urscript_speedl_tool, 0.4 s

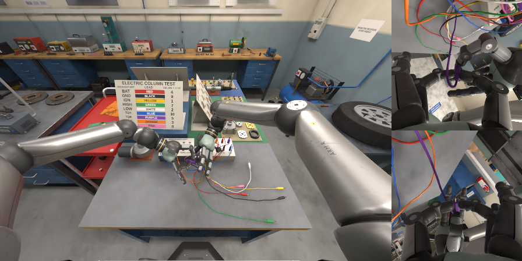R -4 526 320, -49 50 -71, 50 -51 -71, 6, tips 0 -14 128, 23 78 145, 0 10 131, -23 78 145. L -13 515 323, 82 54 -18, 49 -51 71, 6, tips 0 13 128, 23 -86 141, 0 -11 130, -23 -88 140. Base. Head 0 44. Camera 690, 0 70 72, 100 0 0

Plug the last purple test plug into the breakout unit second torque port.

speedl(in_tool([0.003, 0.001, -0.002, 0.00, 0.00, 0.00]), a=5) # right
rq_move(233) # right
set_thumb([0.000, -0.010, 0.001]) # right
set_index([0.000, 0.000, 0.000]) # right
set_middle([0.000, 0.011, 0.001]) # right
set_ring([0.000, 0.000, 0.000]) # right
speedl(in_tool([0.000, 0.000, 0.000, 0.00, 0.00, 0.00]), a=5) # left
rq_move(255) # left
set_thumb([0.000, 0.000, 0.000]) # left
set_index([0.000, 0.009, 0.005]) # left
set_middle([0.000, 0.000, 0.000]) # left
set_ring([0.000, 0.008, 0.004]) # left
set_base([0.000, 0.000, 0.000])
set_head([0.00, 0.00])
